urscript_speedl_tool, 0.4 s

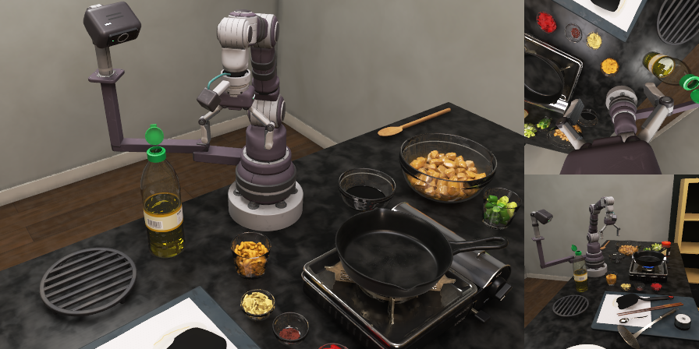R -39 461 788, 0 100 0, -98 0 17, 92. Camera 765, 0 55 84, 100 0 0

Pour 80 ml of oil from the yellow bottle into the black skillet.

speedl(in_tool([-0.003, 0.004, 0.009, 0.00, 0.07, 0.08]), a=5)
rq_move(0)
